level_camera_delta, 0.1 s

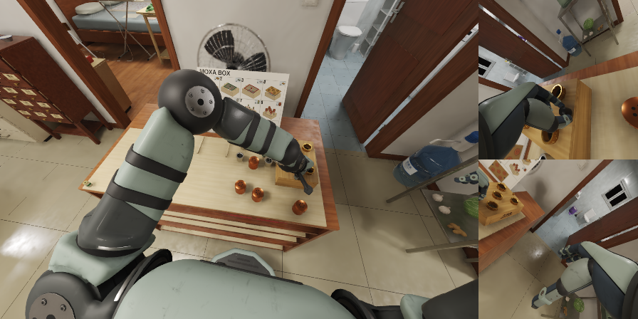R 505 328 128, 1 100 1, 23 -1 97, 81, tips 13 -10 103, 18 89 104, 3 90 105, -11 90 102. L 224 519 299, 2 100 2, -81 3 -59, 7, tips 13 -24 105, 13 -52 106, 5 -36 58, -9 -34 51. Base. Head 11 54. Camera 616, 0 81 58, 100 0 0

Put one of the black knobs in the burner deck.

R500500500 L500498500500500500505t500505500i500495500m500500500r500500500 B500500500
